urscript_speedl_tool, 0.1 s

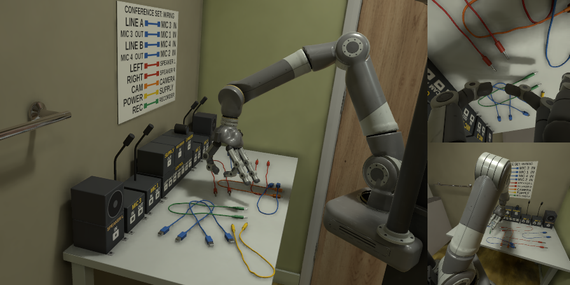R 60 485 1158, -8 98 -15, 80 -3 -60, 22, tips 0 -24 158, 30 125 157, 0 22 160, -30 124 157. Camera 574, 2 30 95, 100 -7 0

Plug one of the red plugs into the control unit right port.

speedl(in_tool([0.085, -0.079, -0.009, -0.08, 0.00, -0.34]), a=5)
rq_move(218)
set_thumb([0.000, 0.000, 0.000])
set_index([0.000, 0.000, 0.000])
set_middle([0.000, 0.000, 0.000])
set_ring([0.000, 0.000, 0.000])
